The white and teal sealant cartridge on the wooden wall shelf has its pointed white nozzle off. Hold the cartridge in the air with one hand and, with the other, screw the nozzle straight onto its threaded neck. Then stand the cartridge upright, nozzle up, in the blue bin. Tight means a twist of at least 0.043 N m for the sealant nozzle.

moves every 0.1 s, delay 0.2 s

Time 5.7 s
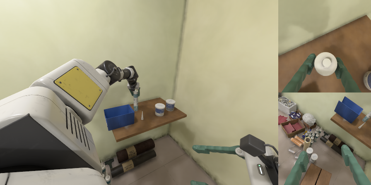C522 R543580305445565553534459585079e619536196 L490606492511582556598500482043e462529375

L501472499500505500500
L501460498500507500500
L501452496500509500500
L503449494500510500500
L505452487500511500500
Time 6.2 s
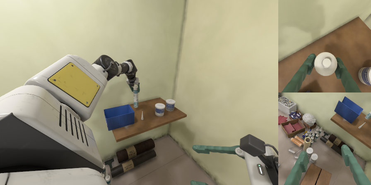C522 R543580305445564553534459585079e619536196 L491590491517582555596500471043e459520373

L507459478500510500500
L509472467500510499500
L511482459500510500500e457476489
L513490454500510500500e456484490
L515495451499510500500e459489489
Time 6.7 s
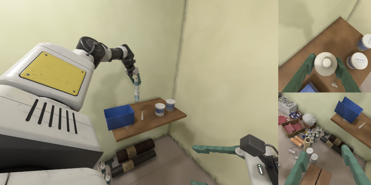C522 R543580305445564553534459585079e619536196 L495571477527582551588501453043e443503368

R500501501501501501500 L515499448499511500500e462494490
R499503503501502502500 L516499446499511500500e466498491
R497505508502505505500 L516499446499511499500e470501492
R495507513504507508500 L516501446498511499500
R495510517505509511500 L516504446498511500500
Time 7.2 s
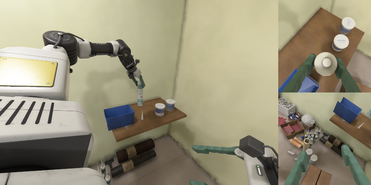C522 R542581307445561556539459583079e619540196 L504569449536581545577501436043e422500362

R495511520505511513500 L516506447499511500500
R494512521505512513500 L515511448499511500500
R493511521506513513500 L514516449499511500500
R494511521507513513500 L514520450499511500500
R495512521506512514500 L514521450499511500500
